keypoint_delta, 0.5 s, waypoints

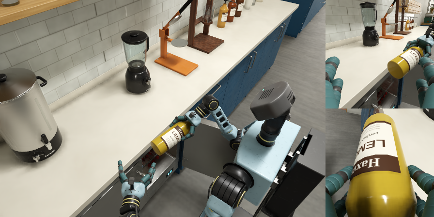R 84 905 784, -72 58 -39, -63 -29 72, 72, tips 19 -42 131, 19 46 131, -19 44 131, -19 -41 131. L -99 799 508, 5 7 100, 100 3 -5, 112, tips 19 66 131, 19 -66 131, -19 -66 131, -19 66 131. Camera 1871, 0 69 73, 100 0 0

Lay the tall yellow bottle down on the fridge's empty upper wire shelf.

R502617500489493509508501488t500531493i501454488m501454489r501545486 L501619499500500501500500501
